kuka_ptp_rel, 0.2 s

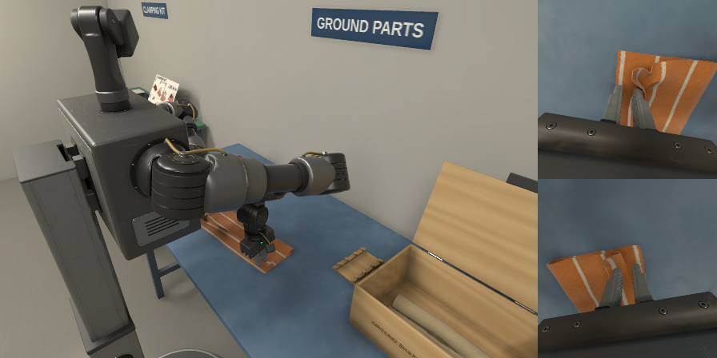R joints 78 8 -123 117 -65 -34 100, 359 -96 23, 14 2 -99, -98 -12 -14, 16. L joints 73 33 -124 131 -66 -47 96, 312 244 23, 14 0 -99, 99 1 14, 16. Torso joints 864. Base. Camera -119 -760 803, 53 69 -49, 79 -62 -1

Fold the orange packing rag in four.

R: PTP_REL {A1 -0.34, A2 -0.64, A3 -0.45, A4 1.78, A5 -1.07, A6 -1.17, A7 2.68}
L: PTP_REL {A1 -0.47, A2 -0.75, A3 -0.78, A4 1.55, A5 -1.06, A6 -1.21, A7 2.74}
